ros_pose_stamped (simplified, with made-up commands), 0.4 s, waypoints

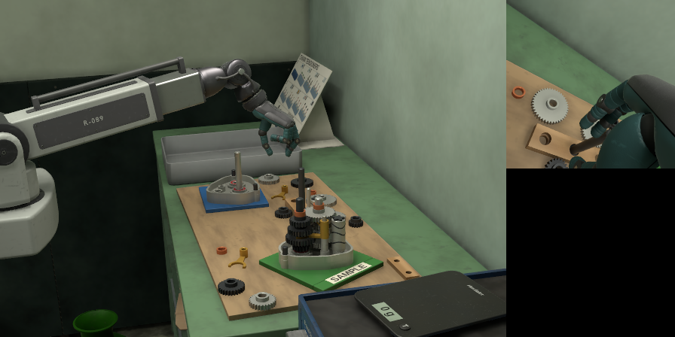R 703 133 176, -4 1 -100, 98 -21 -4, 31, tips 15 25 122, 24 71 123, 6 71 123, -8 31 78, -18 32 70. Base. Camera 305 -1557 695, 18 93 -31, 98 -20 -4
pose: {position: {x: 0.7032, y: 0.1334, z: 0.1764}, orientation: {x: -0.777, y: -0.629, z: 0.013, w: 0.016}}
gripper: {position: 0.0308}
thumb: {thumb_x: 0.0151, thumb_y: 0.0250, thumb_z: 0.1220}
index: {index_x: 0.0240, index_y: 0.0709, index_z: 0.1229}
middle: {middle_x: 0.0064, middle_y: 0.0708, middle_z: 0.1230}
ring: {ring_x: -0.0082, ring_y: 0.0312, ring_z: 0.0780}
little: {little_x: -0.0183, little_y: 0.0319, little_z: 0.0702}
base: {forward: 0.0000, left: 0.0000, turn_left: 0.000}

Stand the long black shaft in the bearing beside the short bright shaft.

pose: {position: {x: 0.7482, y: 0.0757, z: 0.1632}, orientation: {x: -0.777, y: -0.629, z: 0.012, w: 0.013}}
gripper: {position: 0.0303}
thumb: {thumb_x: 0.0153, thumb_y: 0.0255, thumb_z: 0.1216}
index: {index_x: 0.0240, index_y: 0.0710, index_z: 0.1229}
middle: {middle_x: 0.0063, middle_y: 0.0703, middle_z: 0.1226}
ring: {ring_x: -0.0082, ring_y: 0.0311, ring_z: 0.0773}
little: {little_x: -0.0178, little_y: 0.0318, little_z: 0.0700}
base: {forward: 0.0001, left: -0.0001, turn_left: 0.000}
